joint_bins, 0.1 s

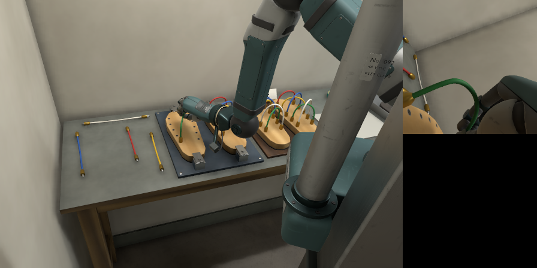R joints -63 54 123 -76 -24, 323 514 72, 53 50 -69, 5 79 61, 0, tips 16 39 124, 21 53 124, 4 50 122. Torso joints 683. Base. Camera -436 279 612, 77 18 -61, 27 -96 6

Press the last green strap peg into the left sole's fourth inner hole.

127 114 135 147 130 2 128 128 128 128 128 128 128 128 128 128 128 128 128
